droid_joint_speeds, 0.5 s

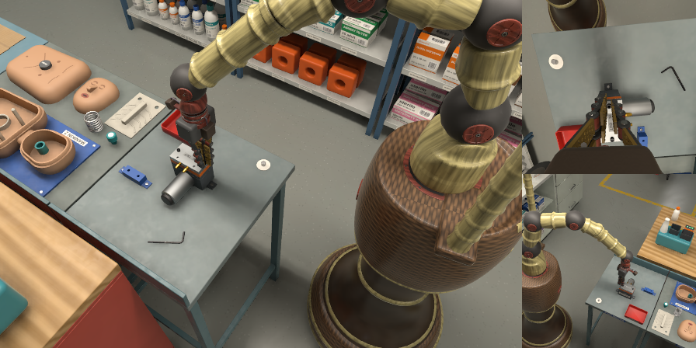R joints -13 12 59 63 0 45 -154, 619 137 114, 1 0 -100, 22 98 0, 8. Torso joints 290. Base. Camera 198 716 1017, 23 -54 -81, -92 -39 -1

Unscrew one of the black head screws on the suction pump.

[0.00, -0.04, 0.10, -0.08, 0.00, 0.03, -0.29, 0.87, 0.000, 0.000, 0.000, 0.000]
